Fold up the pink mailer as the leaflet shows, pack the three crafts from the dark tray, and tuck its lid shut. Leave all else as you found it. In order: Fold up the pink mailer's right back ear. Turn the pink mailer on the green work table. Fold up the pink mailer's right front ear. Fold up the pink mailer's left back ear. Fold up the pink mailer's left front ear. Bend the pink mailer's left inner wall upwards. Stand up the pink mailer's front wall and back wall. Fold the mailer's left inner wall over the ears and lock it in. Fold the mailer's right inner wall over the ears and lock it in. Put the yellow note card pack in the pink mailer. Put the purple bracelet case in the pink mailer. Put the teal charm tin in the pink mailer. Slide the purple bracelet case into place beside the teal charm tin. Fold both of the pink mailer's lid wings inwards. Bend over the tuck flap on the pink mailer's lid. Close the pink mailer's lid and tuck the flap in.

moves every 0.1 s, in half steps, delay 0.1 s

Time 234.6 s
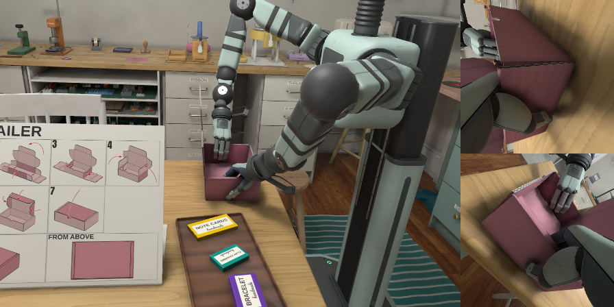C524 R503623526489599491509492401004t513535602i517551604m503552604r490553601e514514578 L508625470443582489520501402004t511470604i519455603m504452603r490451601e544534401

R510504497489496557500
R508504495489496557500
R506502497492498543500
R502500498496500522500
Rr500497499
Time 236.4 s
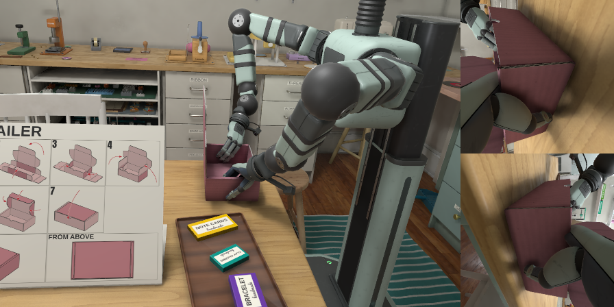C524 R504624525446582481515487402006t510532603i517549604m503551604r490552602e513528589 L508625470443582489520501402004t511470604i519455603m504452603r490451601e544534401

Rt503508498m500501500
R500528502t503507498
R498530502
R498530502i500498499
hold
R498530502
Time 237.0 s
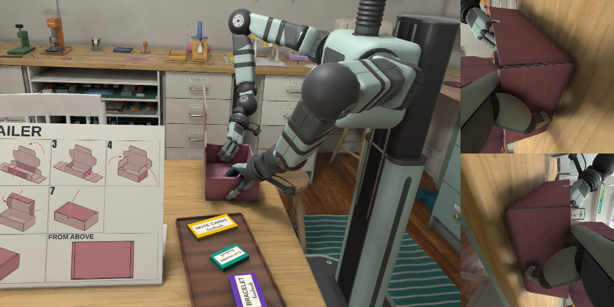C524 R504625525447582480515486402007t510531603i517549604m503552604r490551602e513528589 L508625470443581489520501402004t511470604i519455603m504452603r490451601e544535401

hold
R498528502t504509497i500497499 Lt504474489i498509497m500503499
R498516502t504510497m500499500r500499500 L500508496t504477490i498507497m500502499r500502500
R498502500 L500504496t504479492i498506498r500501500
R493500495503496508500t503510497i500495499 L499502490498496500500t504481493i499506498m500501499
R487502485501492508500m500499500 L501502484500492500500t503483494r500503499
R478502474501488506500 L502502476500488500500t503485494
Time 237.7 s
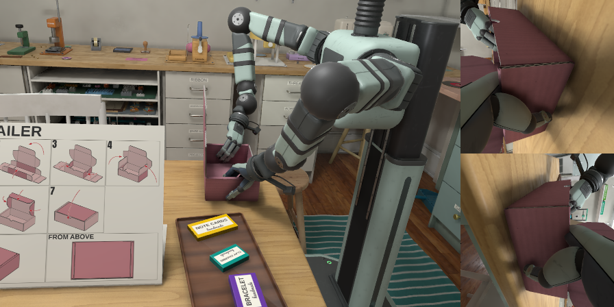C524 R504624525447582481517488402006t511532603i518550604m503552604r490551602e513527588 L508625469444582488520500402005t511469604i517453604m504451604r489450602e545534401

R473504466500486504500t502510497i499494498m500498500 L501502470500486500500i500507497
R473504470500486504500i499493498 L502504472500488500500t503486495
R480504478500490504500t501511496 L500504480500490500500r501503499
R489504489500494504500m500498499r500498499 L501502490498494500500m500502500
Ri500492497 Lt502486495
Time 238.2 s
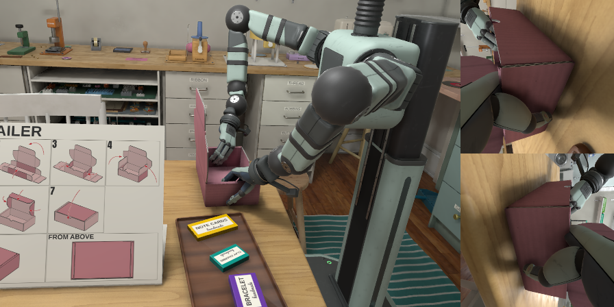C524 R498624518448582475527488404006t512532603i517550605m503551605r490551602e512525582 L508625463445582483530501405005t511469604i518453604m504451604r489450602e548535398

Li499506498
Rr500499500 Lt502487495r500502499
L502504498
L500504498506510501500t502488496
L500506496512522503500t502489496i500506498
L502508496514526505500m500501499r500501500
